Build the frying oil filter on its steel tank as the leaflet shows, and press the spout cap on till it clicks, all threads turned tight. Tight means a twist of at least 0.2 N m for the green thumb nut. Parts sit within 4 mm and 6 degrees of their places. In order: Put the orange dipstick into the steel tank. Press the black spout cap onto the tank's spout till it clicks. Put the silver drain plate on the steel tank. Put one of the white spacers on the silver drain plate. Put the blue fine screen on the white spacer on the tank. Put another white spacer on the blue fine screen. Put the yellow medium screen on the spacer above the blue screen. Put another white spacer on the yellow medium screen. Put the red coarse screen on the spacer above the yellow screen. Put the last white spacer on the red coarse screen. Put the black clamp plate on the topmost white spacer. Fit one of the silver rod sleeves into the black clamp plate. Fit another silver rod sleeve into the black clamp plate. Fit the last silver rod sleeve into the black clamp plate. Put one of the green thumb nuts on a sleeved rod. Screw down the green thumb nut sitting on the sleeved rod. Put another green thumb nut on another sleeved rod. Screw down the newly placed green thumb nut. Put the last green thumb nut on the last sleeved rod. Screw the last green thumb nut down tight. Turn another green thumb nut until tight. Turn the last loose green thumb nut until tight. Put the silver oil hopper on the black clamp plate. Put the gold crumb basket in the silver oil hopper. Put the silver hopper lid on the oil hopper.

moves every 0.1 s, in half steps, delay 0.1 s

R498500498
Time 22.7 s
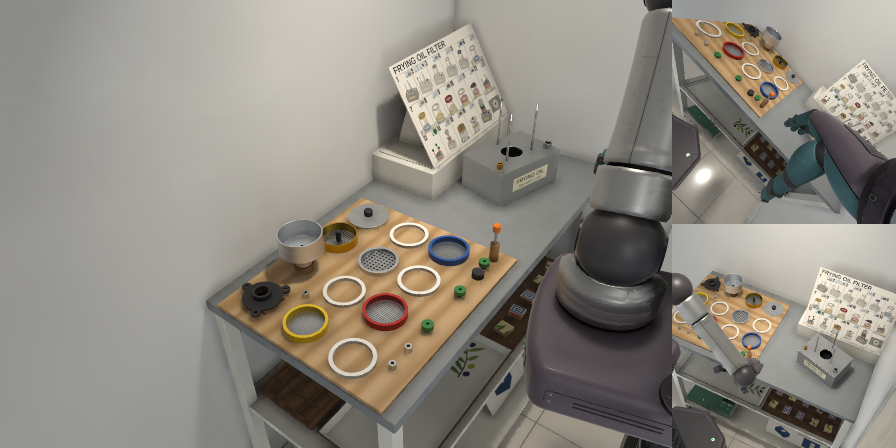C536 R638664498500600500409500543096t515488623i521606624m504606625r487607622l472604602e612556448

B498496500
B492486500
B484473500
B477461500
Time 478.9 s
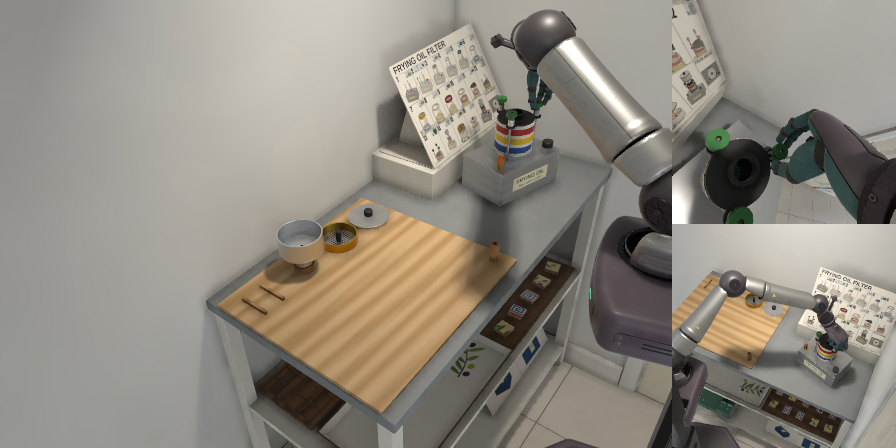C536 R620664600500600500574500567023t515527625i524567626m507566626r490541566l479539559e584586496

Rt501508498i499496499m500496498
Rt503525490i498489496m499489494r500500498l500500498
R500498496t504537483i497484493m499484491r500500497
R502496496502504500500t504532486i498486495m499485493r500500497l501500497
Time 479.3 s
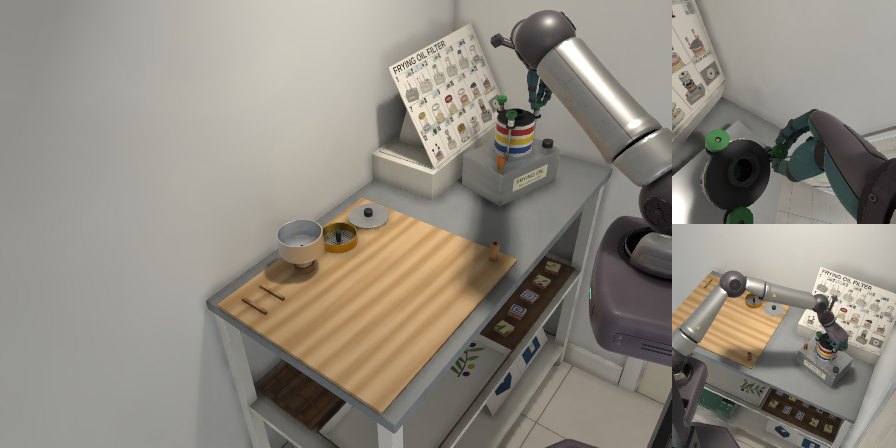C536 R620664600500600500574500567019t515529625i524563625m506564625r490541566l479540558e584586496

R502496496502518500500t503529488i498487495m499486494r500500497
R502496496500532500500t502524491i498489496m499488495r500500497l501501498
R502496496500542500500t502523491r500500497l500500498
R502496496500546500500t503525490m500487494r500500497l500500498
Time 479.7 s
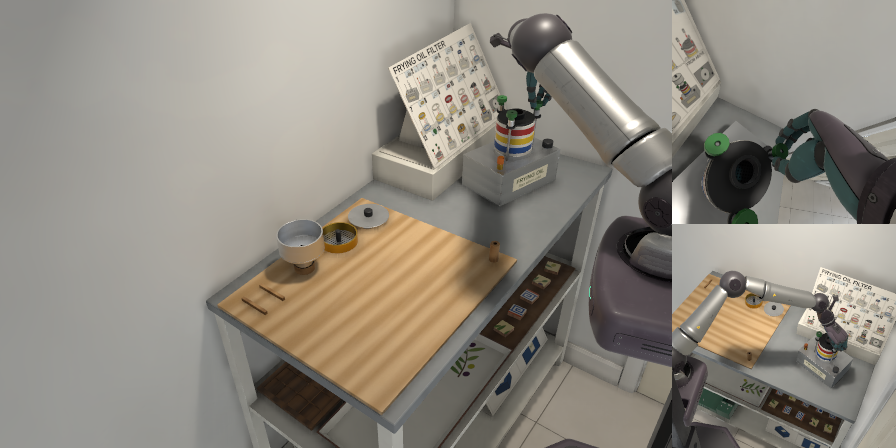C536 R620664600500600500580500560017t515531624i524563625m506564625r490540562l479540555e583589497

R504496496500546500500t505528489i498488496m499485494l500500498
R504496494500544500500t507530487i498487495m499483492r500501497l500501498
R504496494500532500500l500501498
Rt510529488r500501498
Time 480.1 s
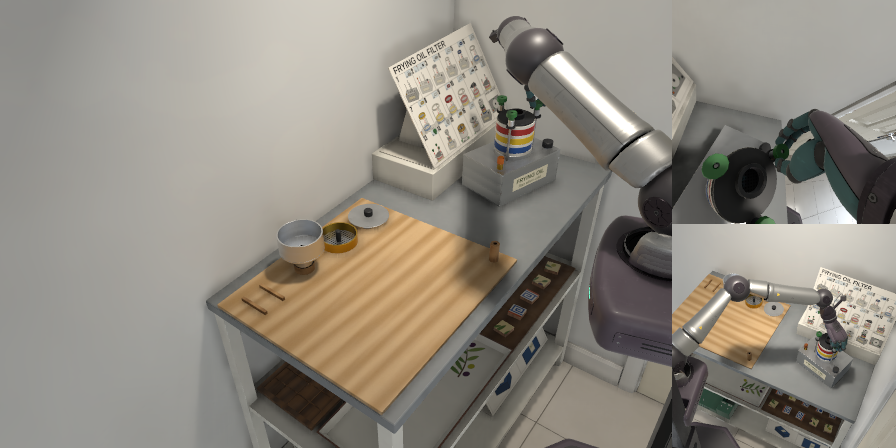C536 R620664600500600501594500535016t510532624i524562625m506565625r490541558l479541552e582597501

Ri497488496r500501499l500501499
hold
R504496494498502500500
Rt512528489m499484493r499501499
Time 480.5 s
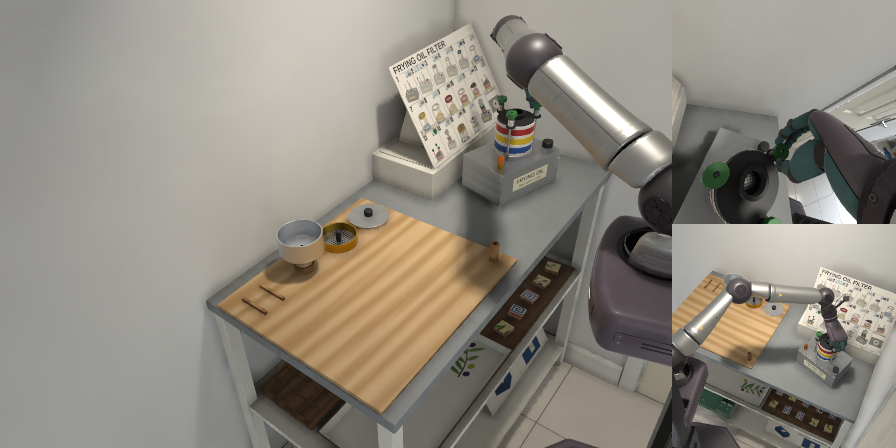C536 R620664600500600501595500531016t510532623i525562625m506565625r490542557l478542551e583598501

hold
hold
R504496494500526500500t512526489i497489496m500485493
R504496494500548500500t512526490
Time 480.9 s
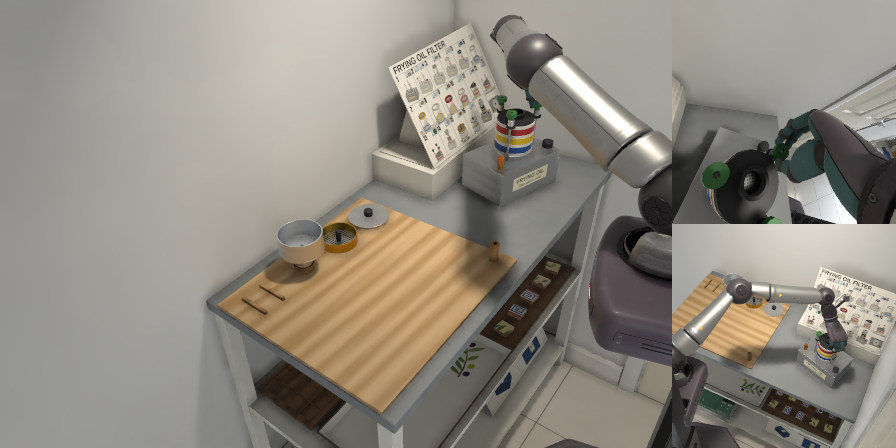C536 R620664600500600500596500528016t511532624i525562625m506564625r489542556l478542551e583599502

R504496494500546500500t513525490
hold
hold
Rt515525490m498484493
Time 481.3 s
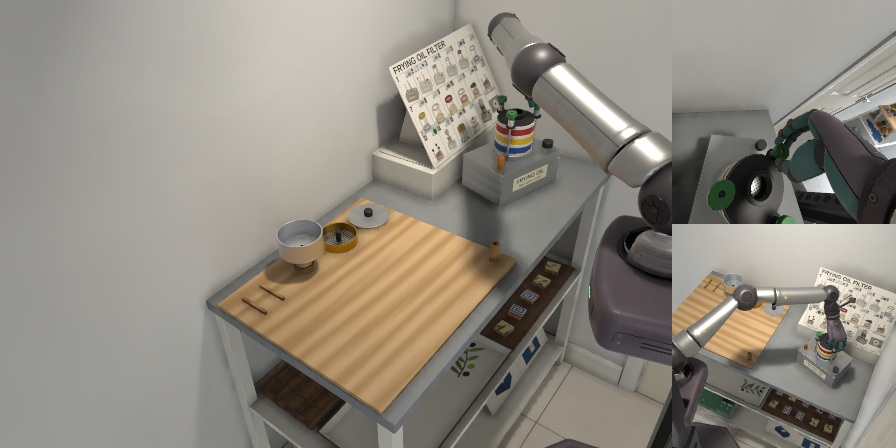C536 R620664601500600501600500509016t510532623i525561624m507565625r489542556l478542551e587604506

hold
Rt516525490
Rt509513496i498495498m500492497
Rt499500500i500499500m501500500
R505498492t500498500i500502500m501502500
Rt500496500i500504500m500504500
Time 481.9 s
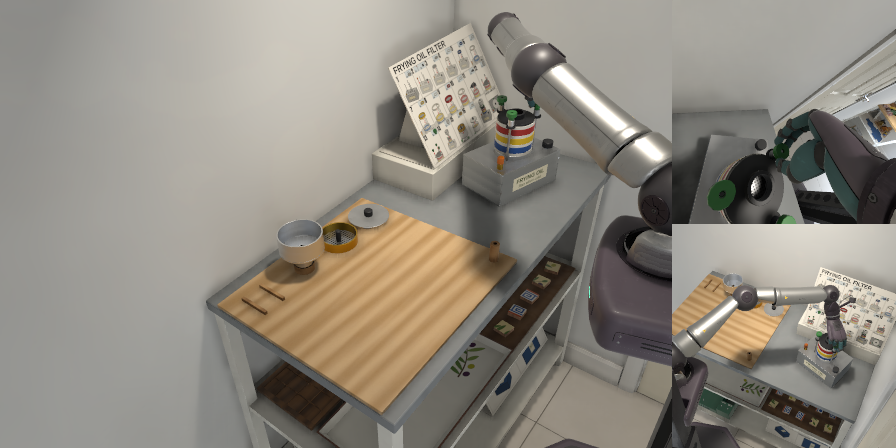C536 R620664601500600500600500509018t509531624i526562625m507566626r489542556l478542551e587604506

Rt502493500i500507500m500506500r500499502l500499501
Rt504493500i498507500m500503500r501497503l501497503
Rt504496501i498504501r500499506l500499504
Rt503499501m500499500r500499504l500499503
